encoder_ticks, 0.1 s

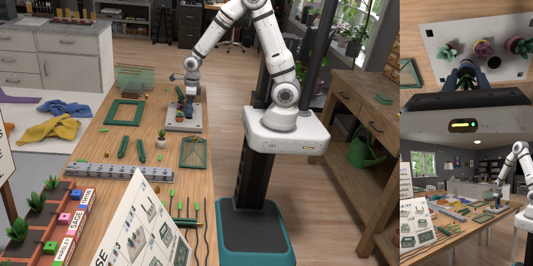R joints 107 23 127 1 31 -16, -59 -393 77, 0 0 -100, -100 2 0, 39. Torso joints 534. Base. Camera 1294 -432 733, -86 6 -50, 3 100 8
3265,2306,3488,2054,2398,1861,39,534,0,0,2048

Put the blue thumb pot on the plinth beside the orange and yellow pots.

3265,2311,3491,2054,2390,1860,28,534,0,0,2048
